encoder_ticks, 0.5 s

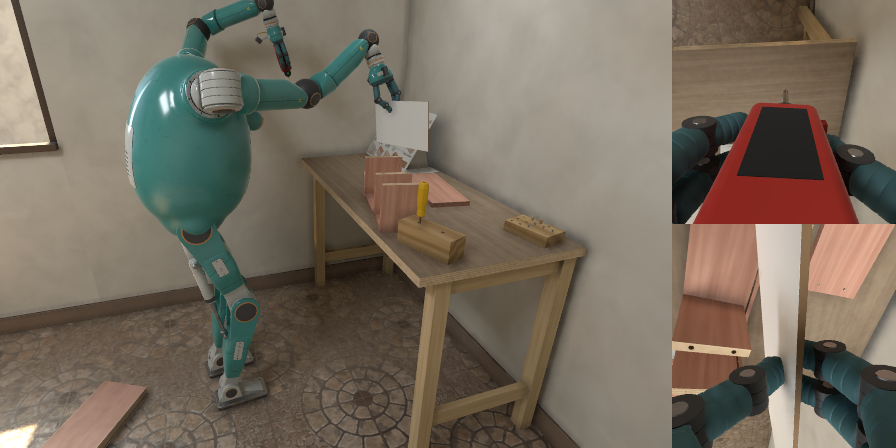R joints 94 -8 33 51 -48 -114 -6, 623 -146 1107, 22 -35 -91, 98 5 21, 0, tips 0 -6 144, 12 7 146, -12 7 146. L joints 131 95 -92 106 -71 94 115, 422 352 1230, 31 3 -95, 21 97 10, 35, tips 0 25 144, 12 -26 146, -12 -26 146. Torso joints 485. Base. Camera -219 -1380 1325, 42 81 -41, 89 -45 1
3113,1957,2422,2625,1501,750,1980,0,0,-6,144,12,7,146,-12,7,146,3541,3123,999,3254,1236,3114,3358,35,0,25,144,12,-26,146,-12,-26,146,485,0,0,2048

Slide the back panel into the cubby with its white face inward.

3147,2082,2514,2476,1535,806,2165,0,0,33,111,12,-29,121,-12,-27,122,3541,3123,999,3253,1237,3115,3358,20,0,-19,117,12,12,128,-12,13,127,485,0,0,2048
